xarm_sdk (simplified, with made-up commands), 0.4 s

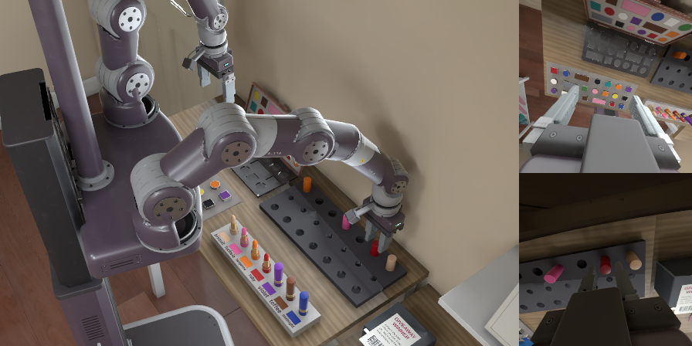R 551 -190 66, -1 0 -100, 28 -96 0, 34. L 293 275 254, 1 0 -100, 35 -94 0, 94. Base. Camera -28 -1000 1260, 23 67 -71, 94 -33 -1
right.set_servo_cartesian([550.9, -189.9, 65.8, -179.9, 0.5, 16.2])
right.set_gripper_position(308)
left.set_servo_cartesian([293.4, 275.2, 253.8, 179.9, -0.3, 20.3])
left.set_gripper_position(850)
base.move(0.0, 0.0, 0.0)

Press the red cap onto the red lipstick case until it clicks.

right.set_servo_cartesian([550.8, -189.8, 42.8, -179.9, 0.4, 16.2])
left.set_servo_cartesian([294.0, 275.0, 253.6, 180.0, -0.3, 20.3])
base.move(0.1, 0.0, 0.0)
